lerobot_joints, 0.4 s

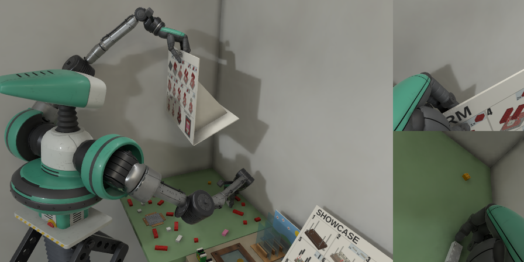R joints 44 39 -27 58 78 -65 -59, 594 -340 16, 2 2 -100, 67 74 3, 23, tips 15 20 125, 15 73 125, 6 43 75, -10 40 66, -21 39 59. L joints 140 -1 -79 40 125 -75 16, 453 -162 674, -10 -39 -92, -69 69 -22, 0, tips 15 -35 124, 21 -48 125, 5 -46 123, -12 -45 121, -28 -49 109. Torso joints 267. Base. Camera -543 -844 878, 79 48 -38, 53 -85 3
{"right_j1.pos": 44.5, "right_j2.pos": 39.3, "right_j3.pos": -26.7, "right_j4.pos": 57.7, "right_j5.pos": 78.4, "right_j6.pos": -64.9, "right_j7.pos": -58.6, "right_grip.pos": 23, "right_thumb_x.pos": 15.2, "right_thumb_y.pos": 20.5, "right_thumb_z.pos": 124.6, "right_index_x.pos": 15.3, "right_index_y.pos": 72.8, "right_index_z.pos": 125.5, "right_middle_x.pos": 6.3, "right_middle_y.pos": 43.2, "right_middle_z.pos": 74.7, "right_ring_x.pos": -9.8, "right_ring_y.pos": 40.2, "right_ring_z.pos": 66.1, "right_little_x.pos": -21.5, "right_little_y.pos": 39.0, "right_little_z.pos": 59.1, "left_j1.pos": 139.9, "left_j2.pos": -1.4, "left_j3.pos": -79.2, "left_j4.pos": 39.6, "left_j5.pos": 125.2, "left_j6.pos": -75.2, "left_j7.pos": 16.1, "left_grip.pos": 0, "left_thumb_x.pos": 15.0, "left_thumb_y.pos": -34.9, "left_thumb_z.pos": 123.8, "left_index_x.pos": 20.9, "left_index_y.pos": -47.9, "left_index_z.pos": 124.6, "left_middle_x.pos": 4.6, "left_middle_y.pos": -46.0, "left_middle_z.pos": 123.0, "left_ring_x.pos": -11.8, "left_ring_y.pos": -44.7, "left_ring_z.pos": 120.8, "left_little_x.pos": -27.6, "left_little_y.pos": -49.1, "left_little_z.pos": 109.2, "t1.pos": 267.4, "forward.pos": 0.0, "left.pos": 0.0, "turn_left.pos": 0.0}

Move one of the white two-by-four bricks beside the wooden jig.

{"right_j1.pos": 44.3, "right_j2.pos": 39.2, "right_j3.pos": -26.7, "right_j4.pos": 57.7, "right_j5.pos": 78.3, "right_j6.pos": -64.6, "right_j7.pos": -58.3, "right_grip.pos": 2, "right_thumb_x.pos": 15.0, "right_thumb_y.pos": 28.0, "right_thumb_z.pos": 124.9, "right_index_x.pos": 15.4, "right_index_y.pos": 64.7, "right_index_z.pos": 125.6, "right_middle_x.pos": 6.2, "right_middle_y.pos": 43.3, "right_middle_z.pos": 74.0, "right_ring_x.pos": -9.9, "right_ring_y.pos": 40.2, "right_ring_z.pos": 66.2, "right_little_x.pos": -21.1, "right_little_y.pos": 39.3, "right_little_z.pos": 58.7, "left_j1.pos": 140.0, "left_j2.pos": -1.5, "left_j3.pos": -79.2, "left_j4.pos": 39.3, "left_j5.pos": 125.2, "left_j6.pos": -75.2, "left_j7.pos": 16.0, "left_grip.pos": 0, "left_thumb_x.pos": 16.1, "left_thumb_y.pos": -62.9, "left_thumb_z.pos": 111.8, "left_index_x.pos": 18.1, "left_index_y.pos": -24.1, "left_index_z.pos": 110.7, "left_middle_x.pos": 5.2, "left_middle_y.pos": -35.0, "left_middle_z.pos": 115.6, "left_ring_x.pos": -11.5, "left_ring_y.pos": -43.2, "left_ring_z.pos": 120.1, "left_little_x.pos": -27.6, "left_little_y.pos": -49.6, "left_little_z.pos": 109.2, "t1.pos": 267.3, "forward.pos": 0.0, "left.pos": 0.0, "turn_left.pos": 0.0}
